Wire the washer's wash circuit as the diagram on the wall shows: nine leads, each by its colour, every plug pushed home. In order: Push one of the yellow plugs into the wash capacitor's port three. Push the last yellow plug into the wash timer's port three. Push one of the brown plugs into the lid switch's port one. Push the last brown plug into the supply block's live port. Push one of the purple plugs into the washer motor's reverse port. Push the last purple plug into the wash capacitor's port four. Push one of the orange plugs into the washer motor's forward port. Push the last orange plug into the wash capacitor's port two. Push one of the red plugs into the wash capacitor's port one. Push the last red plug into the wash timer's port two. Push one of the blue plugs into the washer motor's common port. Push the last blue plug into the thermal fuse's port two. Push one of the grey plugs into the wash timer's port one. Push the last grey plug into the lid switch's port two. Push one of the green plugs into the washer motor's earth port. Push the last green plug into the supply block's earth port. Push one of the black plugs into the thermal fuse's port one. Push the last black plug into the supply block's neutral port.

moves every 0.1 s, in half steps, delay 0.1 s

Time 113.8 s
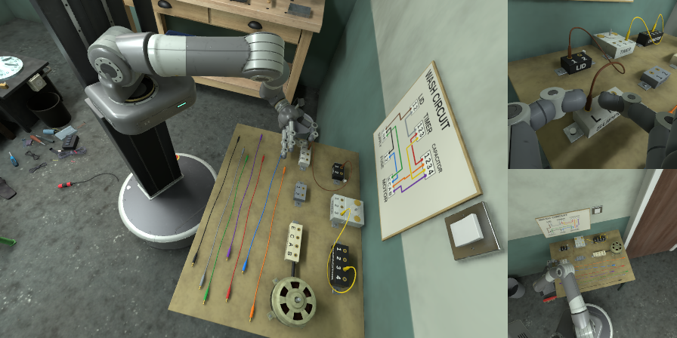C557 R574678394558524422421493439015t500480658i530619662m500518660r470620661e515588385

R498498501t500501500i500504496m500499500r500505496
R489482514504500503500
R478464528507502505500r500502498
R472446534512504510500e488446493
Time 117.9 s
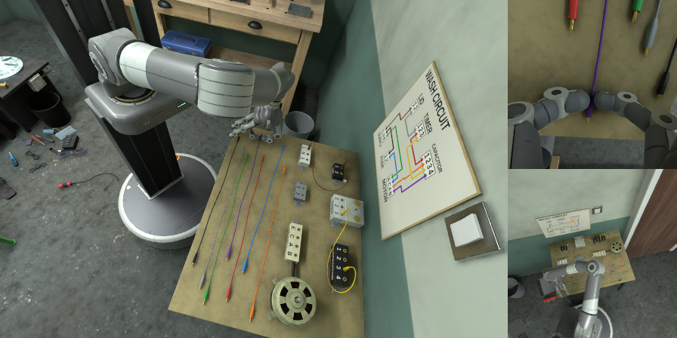C557 R526692405488598484401490511003t500485657i530624657m500511660r470625657e494578339

Rt500500499m500497498
Rt500504497i500495505m500491494r500495504
Rt500509494i500493506m500485489r500493506
R499500498t500510494i500493506m500484490r500493506
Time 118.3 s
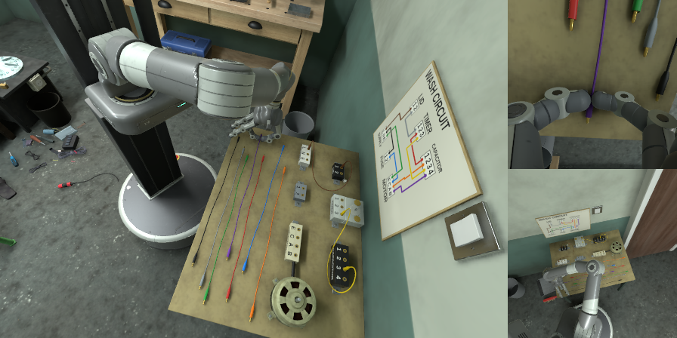C557 R526692405488598484401490511000t500485657i530624657m500509659r470624657e494578339

R499488498t500511494i500492506m500483490r500492506
R500474500i500492506r500492506
R500456500t500510495i500492506m500484490r500492506e488472499
R500448500i500492505r500492505e485470496
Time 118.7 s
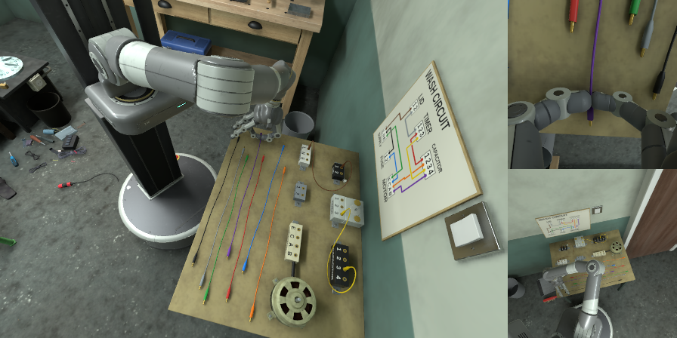C557 R526688405488598484401489511000t500487656i530613666m500507659r470613666e493574339

R500466500t500511495i500492505m500483490r500492505
R500490500i500492505r500492505
Rt500511494i500492505m500483489r500492505
Rm500482488r500493504
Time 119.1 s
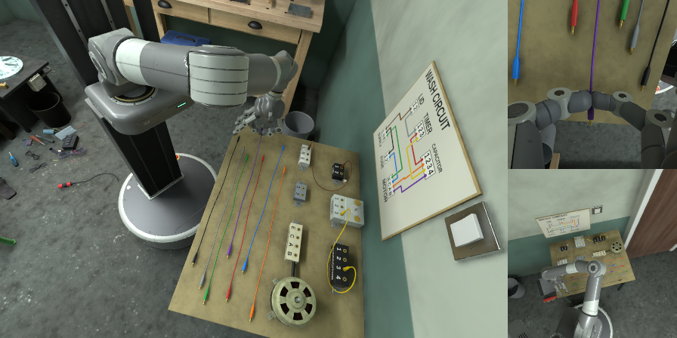C557 R526682405488598484401490511000t500488657i530605671m500507660r470605671e492571338

R499492498
R497458488496498500500
R494422474492496502500e470438501
R488410457486494503500t500511493i500500499r500498501e459426502
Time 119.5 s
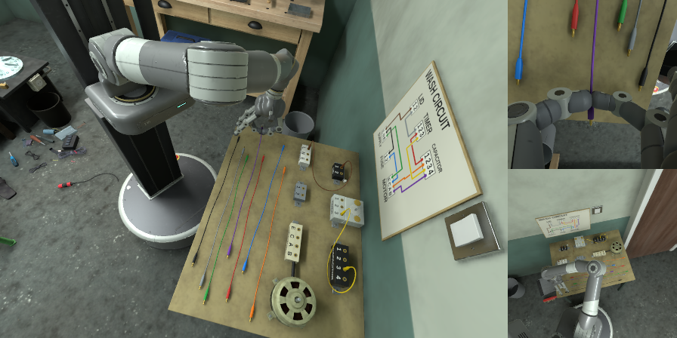C557 R526678404488598483401490511000t500488657i530600675m500507660r470599675e490567339

R484414439480494501500e454424507
R484418435477492502500e452426510
R485418432477490502500i500496501e450428516
R484418430477490502500e445430515
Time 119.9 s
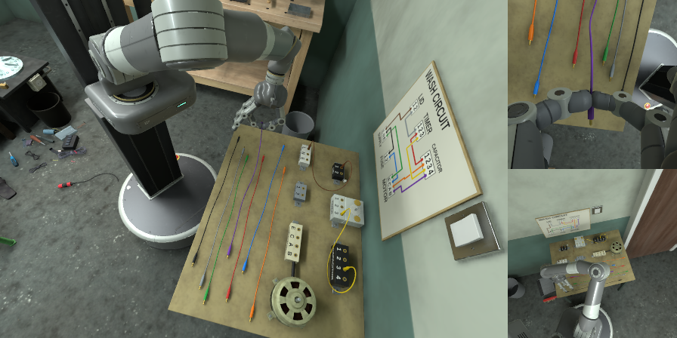C557 R523656390489594467401491506000t500488657i530599674m500507660r470597676e476547340

R482416431474492501500e442434517
R482418431474492501500e441440520
R482418431476492501500e438442519
R484418430476492501500e435446518
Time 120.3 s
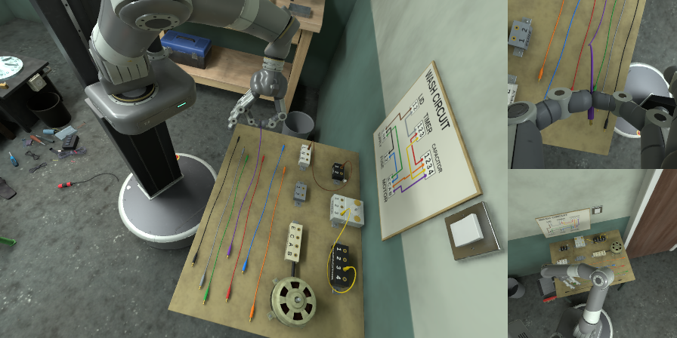C557 R520640376492588453400491501000t500488657i530595676m500507660r470597676e466537342

R484418430478492500500e433454517
R483418433479494499500e428460513
R482418431482494500500e427468506
R484420430485494501500e427478500
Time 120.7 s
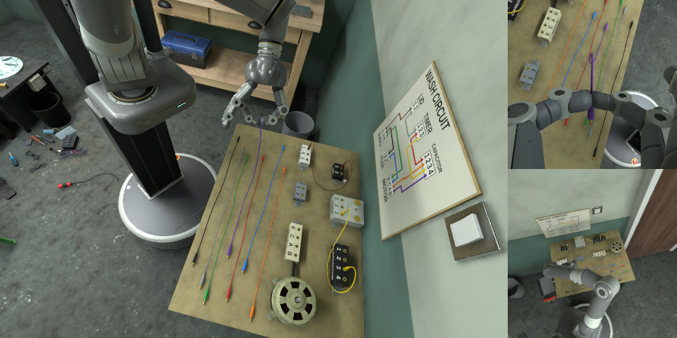C557 R516619359496578438400492496000t500488657i530595676m500507660r470597676e446525344

R484418430487494500500e426486494
R484418430488496499500e429494486
R482418431491496500500e432502480
R484418430e435508476
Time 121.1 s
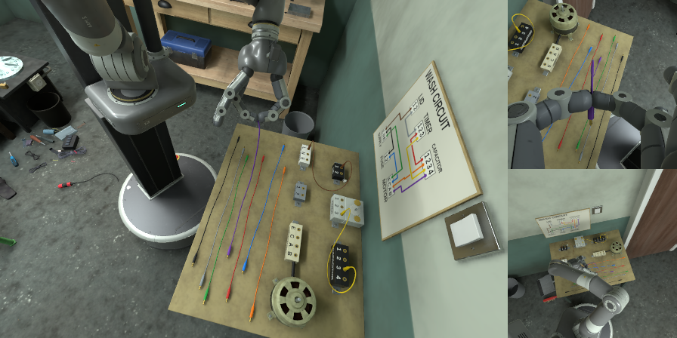C557 R512601343500573432401492492000t500488657i530595676m500507660r470597676e429524340

R484418430497498499500e439514476
R484418430497498499500e444516476
R485424432497498499500e454518478
R490444438496496500500e466520476
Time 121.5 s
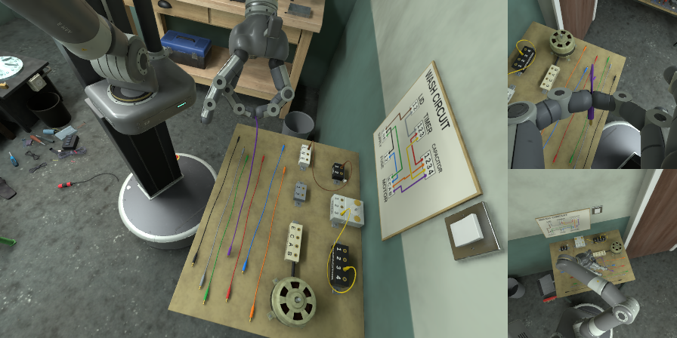C557 R509584330502572431401493490000t500488657i530595676m500507660r470597676e419526336

R493468445495496498500e476522474
R500504458493496499500e490526469
R506538471491494500500e501532466
R515568480490492498500e512538461
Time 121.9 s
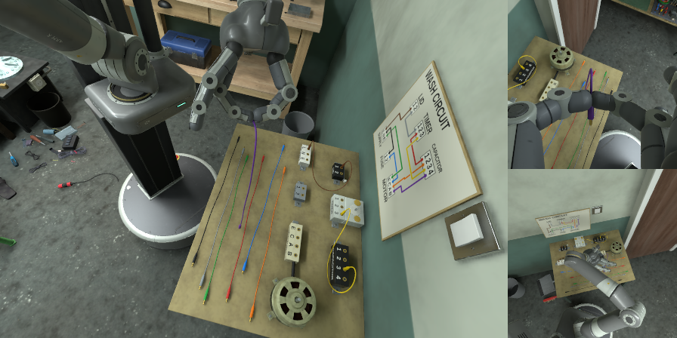C557 R507577318504570429401493487000t500488657i530595676m500507660r470597676e413532330

R519586484490492498500e519542457
R527592482490490498500e531548454
R536590478489488496500e537556453
R544588472489488496500e541566451
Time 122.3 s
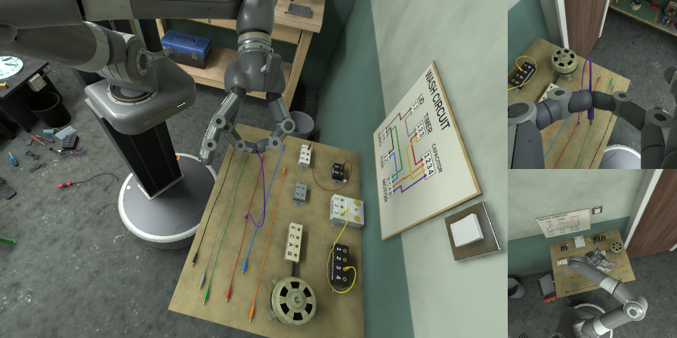C557 R513597313511564424402493480000t500488657i530595676m500507660r470597676e420544318

R549588467489488496500e544578450
R553586463489488496500e543586450
R553586463489488496500e540592454
R554586465491488495500e535600457
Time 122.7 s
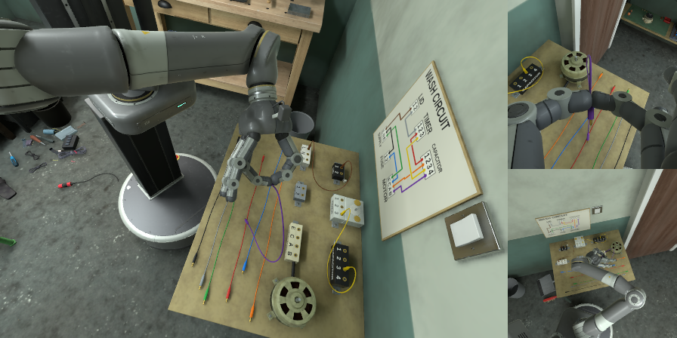C557 R523614306518558420404492473000t500488657i530595676m500507660r470597676e428557310

R554586465491486495500e528608462
R553588463489486496500e523606469
R553588463488488494500e520602477
R555586462490488494500e517592485
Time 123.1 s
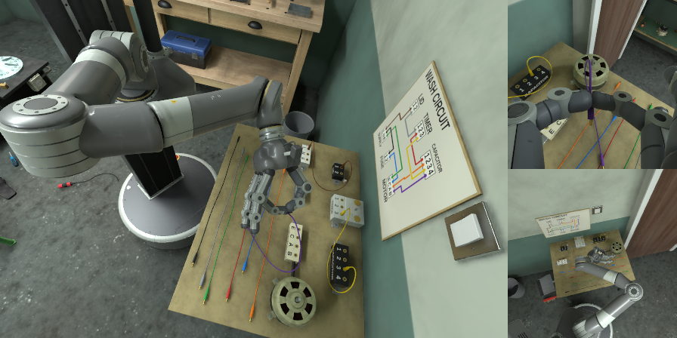C557 R535633298526552418407492465000t500488657i530595676m500507660r470597676e435579302

R553584463490486494500e516582492
R551582462485488492500e518570496
R550578465481488489500e520560499
R541574471480490490500e523554502
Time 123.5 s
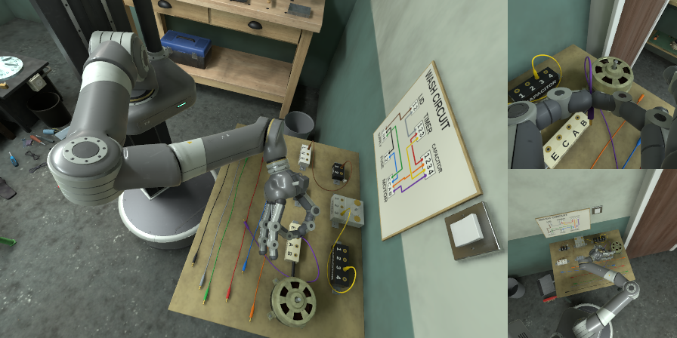C557 R547652290535543417409492458000t500488657i530595676m500507660r470597676e440597300

R528568475480492490500
R517564481484494490500
R509556487488498493500
R503532492493500495500
